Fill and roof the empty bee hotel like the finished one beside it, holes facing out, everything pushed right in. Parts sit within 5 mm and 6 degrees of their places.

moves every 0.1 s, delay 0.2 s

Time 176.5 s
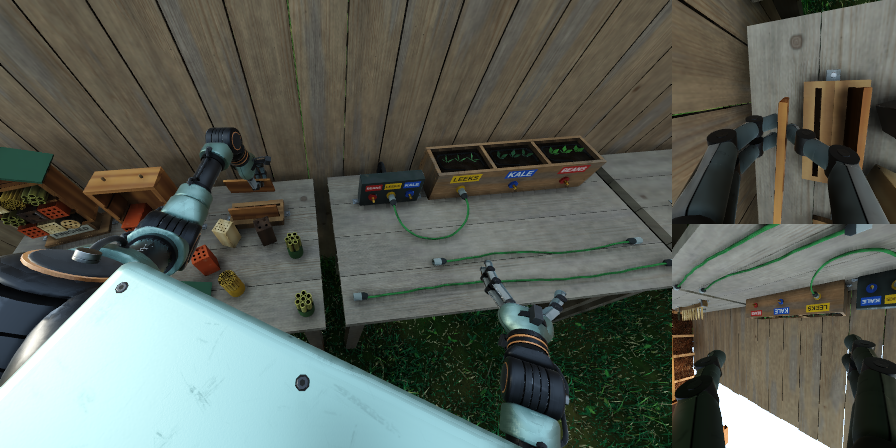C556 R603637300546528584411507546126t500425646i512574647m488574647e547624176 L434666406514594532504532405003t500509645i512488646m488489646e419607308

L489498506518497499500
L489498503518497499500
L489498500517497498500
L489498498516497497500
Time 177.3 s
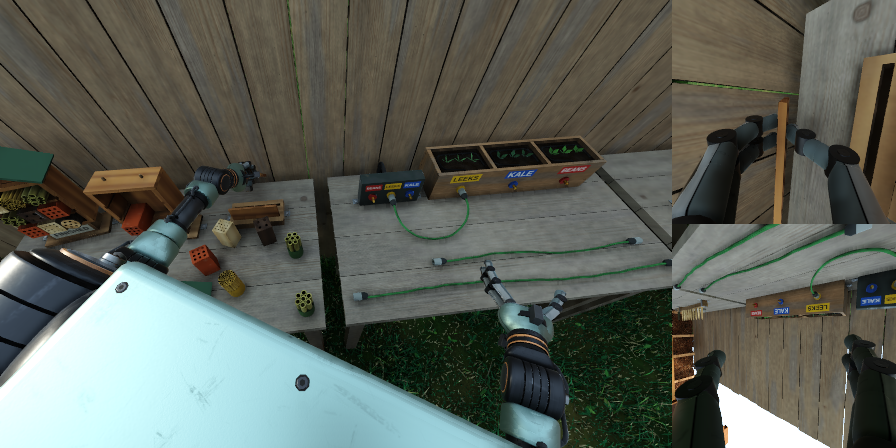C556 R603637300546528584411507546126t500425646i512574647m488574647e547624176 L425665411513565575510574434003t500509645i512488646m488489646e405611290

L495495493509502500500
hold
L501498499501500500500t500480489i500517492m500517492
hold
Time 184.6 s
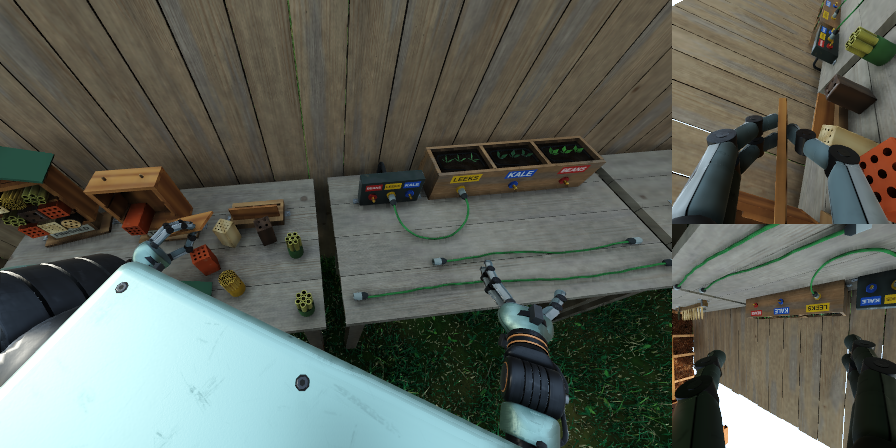C556 R604637300546528584411507546126t500425646i512574647m488574647e548624177 L399651345567498574526594479003t500509645i512488646m488490645e375586259

B487524542
B487525542
B490520532
B496511517
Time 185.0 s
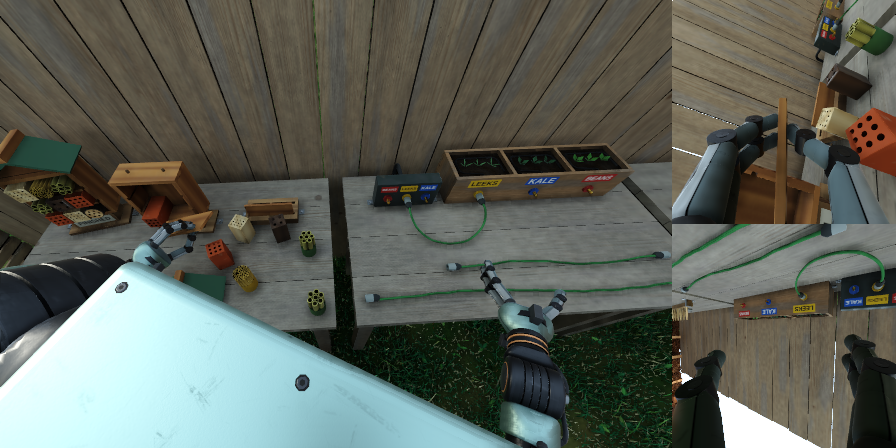C556 R603637300546528585411506546126t500425646i512574647m488574647e545624176 L398650345567498574526594479003t500509645i512488646m488490645e373586259

B505510513
B514520524
B520533536
Lt500481491i500521489 B522537539
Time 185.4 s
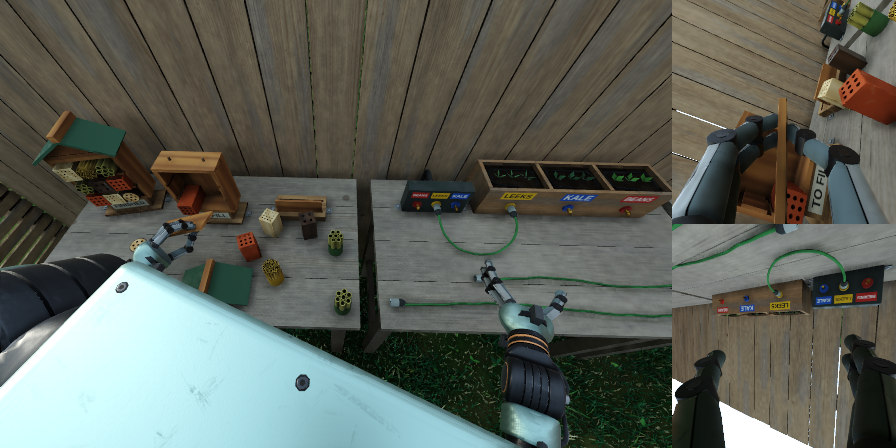C556 R605636300546527584412507546126t500425646i512574647m488574647e551624178 L400651345567497574527594479003t500509645i512488646m488490645e377586261

B518532534
B510519521
hold
Lt500480490m500513495
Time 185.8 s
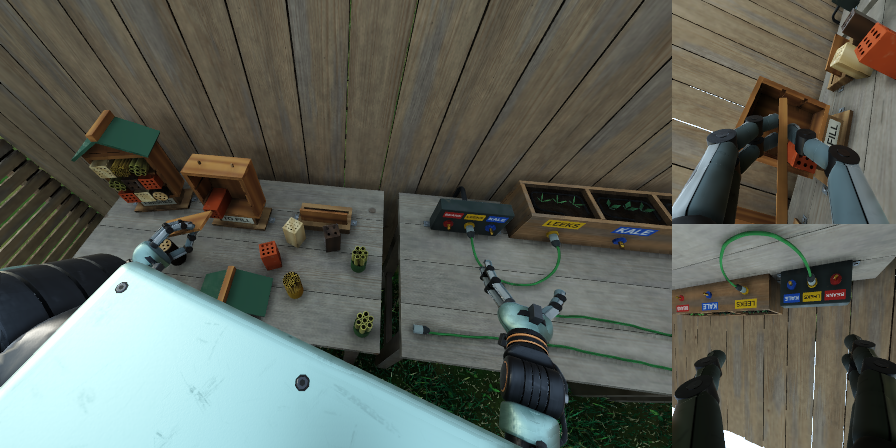C557 R604637299546528584411507546126t500425646i512574647m488574647e548624175 L399652344567498575526594478003t500510645i512489646m488490645e376586257

hold
L502498500
hold
hold
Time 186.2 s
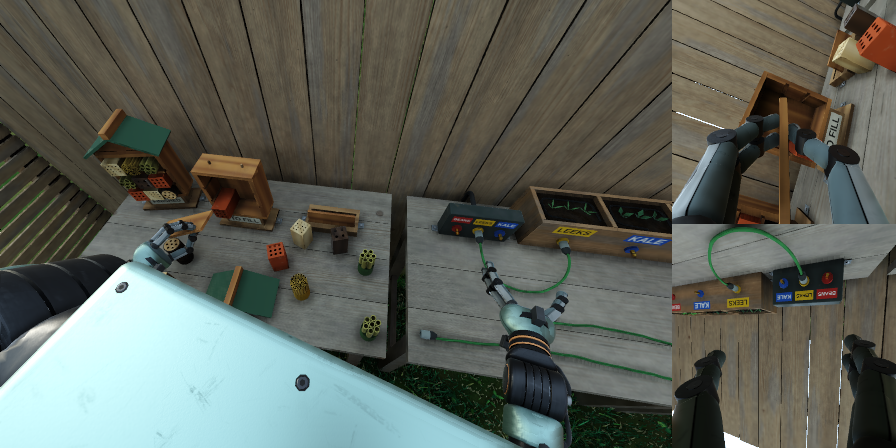C556 R604637300546527585411506546126t500425646i512574647m488574647e548624178 L399650345567498574526594479003t500510645i512489646m488490645e373586261

hold
hold
hold
L505497498
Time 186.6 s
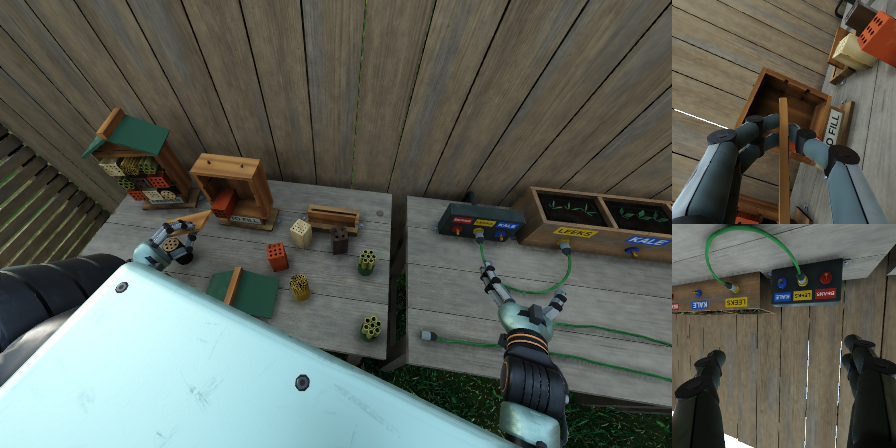C557 R604637300546528584411507546126t500425646i512574647m488574647e549624176 L399652345567498574527594479003t500510645i512489646m488490646e376586258

L512499505499502499500
L524500512500505499500
L540498517510508508500
L550495518520510516500
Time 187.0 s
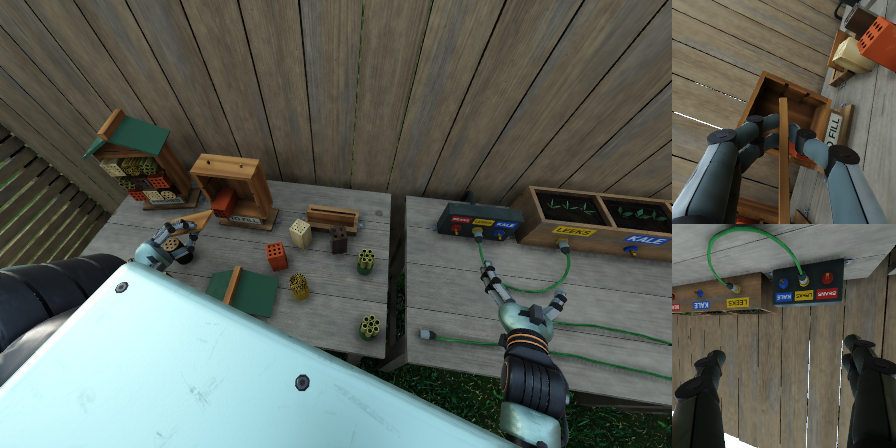C556 R603637300546527585411507546126t500425646i512574647m488574647e547624177 L401651346568498574527594478003t500510645i512489646m488490646e375587260

L548493516521510518500
L537493511518508515500
L523494506513505509500
L510497502506502504500
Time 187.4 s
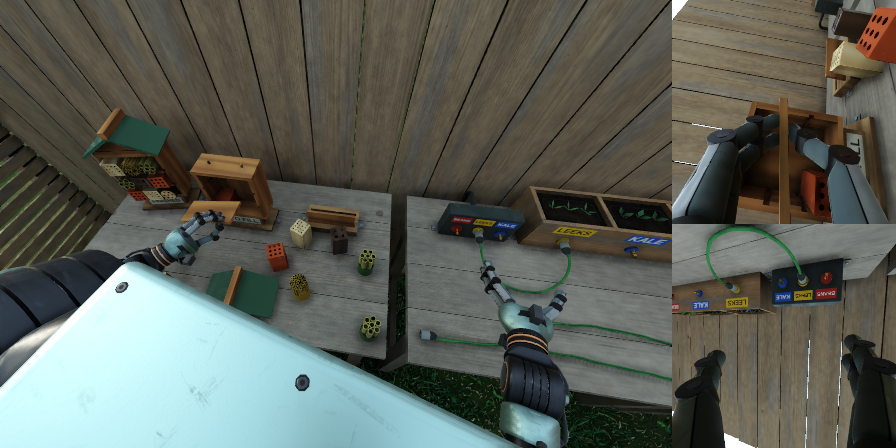C556 R604637300546528584411507546126t500425646i512574647m488574647e548624177 L420650353577496563508600497003t500510645i512489646m488490646e379593263

L504498500502501502500
R500499499
hold
hold
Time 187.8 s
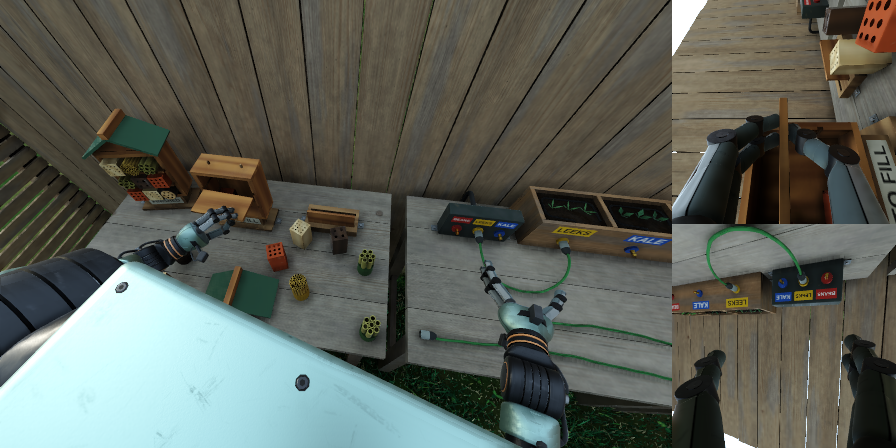C556 R603637300546528584411507546126t500425646i512574647m488574647e548624177 L426648355581495559499600509003t500510645i512489646m488490646e380595264

L499498501496495502500
L498499502492491503500
L500500502494494502500
L501500502498498501500
